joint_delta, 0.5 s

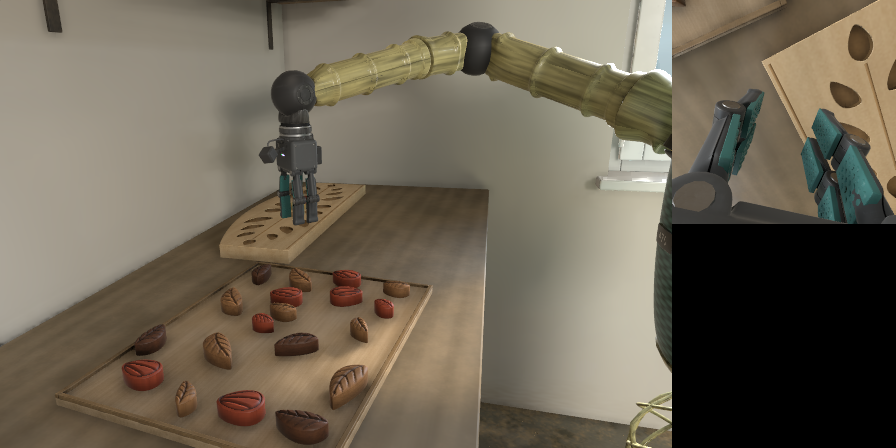R joints 114 38 64 94 108 79 6, 800 -175 92, 1 0 -100, 70 -71 1, 48. Torso joints 478. Base. Camera 465 766 362, 25 -92 -29, -97 -26 -2

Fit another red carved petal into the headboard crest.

R508383506524532462865500 B500500500
